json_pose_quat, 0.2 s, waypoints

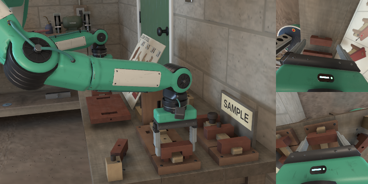R 624 -47 53, 1 0 -100, -92 -39 0, 91. L 236 512 89, -1 1 -100, 92 40 0, 110. Base. Camera 698 -900 495, -19 93 -30, 98 19 -4
{"right": {"position": [0.624, -0.047, 0.053], "rotation": [0.001, -0.835, 0.551, -0.003], "gripper": 0.091}, "left": {"position": [0.236, 0.512, 0.089], "rotation": [0.009, -0.548, -0.836, -0.003], "gripper": 0.110}, "base": [0.000, 0.000, 0.000]}

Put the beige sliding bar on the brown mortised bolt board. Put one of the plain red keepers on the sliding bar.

{"right": {"position": [0.624, -0.047, 0.042], "rotation": [0.006, -0.837, 0.547, 0.002], "gripper": 0.082}, "left": {"position": [0.235, 0.512, 0.088]}}
